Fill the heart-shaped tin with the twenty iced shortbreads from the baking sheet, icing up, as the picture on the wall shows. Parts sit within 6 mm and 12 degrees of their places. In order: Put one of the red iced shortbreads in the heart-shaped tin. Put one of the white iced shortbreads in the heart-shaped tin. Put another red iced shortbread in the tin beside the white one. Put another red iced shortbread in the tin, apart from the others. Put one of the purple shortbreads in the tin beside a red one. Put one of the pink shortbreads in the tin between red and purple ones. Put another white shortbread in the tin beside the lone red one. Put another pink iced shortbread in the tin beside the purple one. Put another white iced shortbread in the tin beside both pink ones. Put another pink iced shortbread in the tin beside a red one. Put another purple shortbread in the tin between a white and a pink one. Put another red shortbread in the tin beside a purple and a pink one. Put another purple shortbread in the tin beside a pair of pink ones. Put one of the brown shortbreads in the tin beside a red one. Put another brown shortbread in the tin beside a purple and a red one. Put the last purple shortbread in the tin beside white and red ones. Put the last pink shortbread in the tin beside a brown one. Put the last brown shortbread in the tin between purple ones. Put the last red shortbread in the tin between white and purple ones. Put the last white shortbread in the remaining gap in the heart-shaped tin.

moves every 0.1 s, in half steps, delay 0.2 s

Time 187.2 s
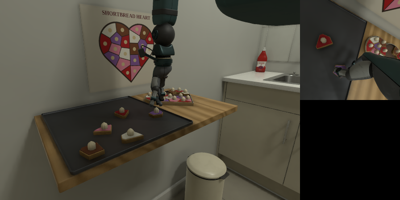C518 R511552391516580442480560577000t556535619i520544618m505540564e522406387

R500512500
R500506500
hold
hold
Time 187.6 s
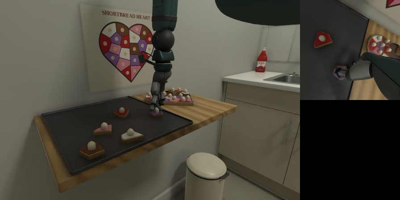C518 R511556391516580442480560577000t556534619i520544618m505540564e521410388

Rt496499501i500499500
Rt496498502
Rt496501501
Rt496501501
Rt496501501i500501500
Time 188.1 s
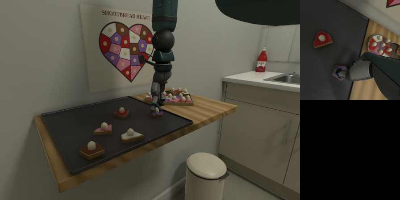C518 R511557391515580442480560577000t554534620i520543618m505540564e521410388

Rt496501501
Rt496502501
Rt496503500i500502501
Rt497504500
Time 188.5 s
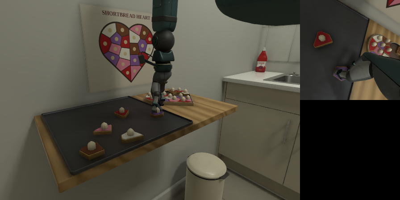C518 R511556391516580442480560577000t549534621i520543617m505540564e521410388

Rt497504500
Ri500501501
Rt498504500
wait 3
R500498500
R500494500
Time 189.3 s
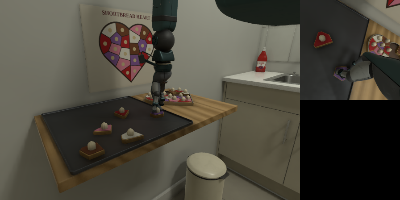C518 R511556391516580442480560577000t547535622i520543618m505540564e521410388

R500488500
R500478500
R500468500
R501462502
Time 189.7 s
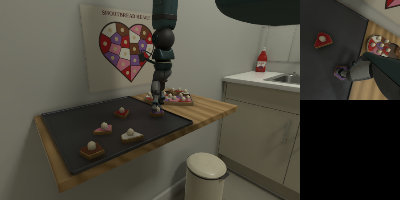C518 R511554391516580442480560577000t547537622i520545619m505540564e521409388

R504464512500492500500
R508472527500482500500
R514482547500466500500
R519488566500452500500
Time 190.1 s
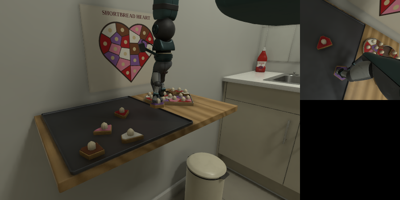C518 R511547393518580443476560576000t547537622i520545619m505540564e524402385

R524494583499442498500
R529498592500434500500
R531500595500430500500
R532500597500430500500
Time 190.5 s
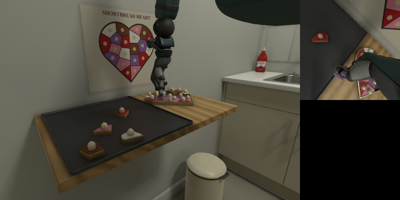C518 R517545408537580453451560563000t547537622i520545619m505540564e529402389

R532500597500430500500
R532500597500428500500
R533500594500428500500
R533500591501430502500
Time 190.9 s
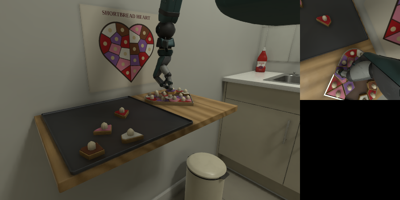C518 R524545430556580477426560530000t547537622i520545619m505540564e535408395

R530502581501438502500
R527506567500448500500
R520512548500462500500
R512514531501476502500
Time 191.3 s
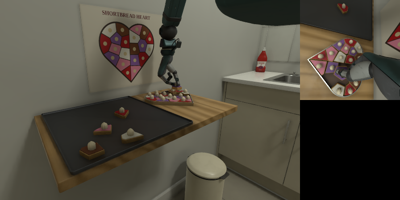C518 R531545449560580506421560492000t547537622i520545619m505540564e539415400

R504510515
R502504503500496500500
R500500500
hold
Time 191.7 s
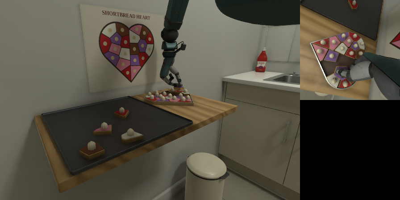C518 R534548455558580515423560480000t547537622i520545619m505540564e541420403

hold
R498506501500504500500
R498514501500506500500
R498520501
R500524500
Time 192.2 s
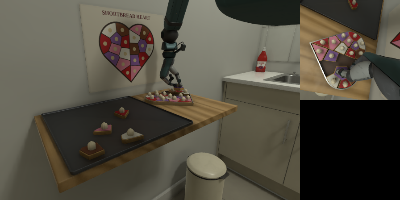C518 R533548456559580514422560481000t547537622i520545619m505540564e541421403

R500524500
R500522500
R501518502
R501512504
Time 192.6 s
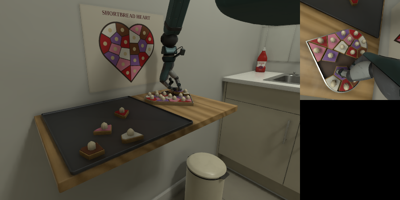C518 R533553456559580513422560482000t547537622i520545619m505540564e541425404

R501508504
R498506501
hold
R500502500
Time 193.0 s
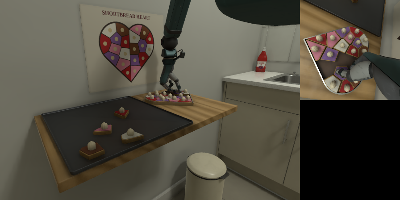C518 R533556456559580513422560482000t547537622i520545619m505540564e541428405

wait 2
Rt503499499i500499499
hold
Rt503499499i500498499
Rt503499498
hold
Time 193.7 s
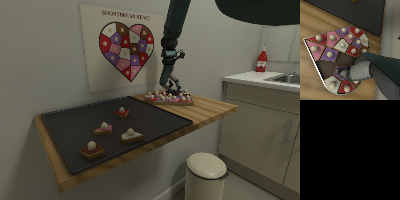C518 R533556456559580513422560482000t550536621i520543618m505540564e541428405

Rt501499499i500501500
Rt500498500
Rt500498500i500501501
hold
Rt500498500
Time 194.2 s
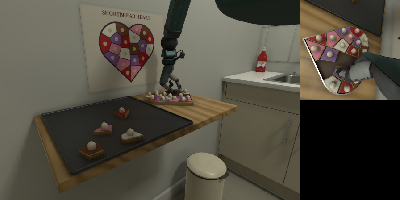C518 R533556456559580513422560482000t552534619i520543617m505540564e541428405

hold
Rt500498500
Rt505495499
R498498501
R500494503
R500486503
R500480500
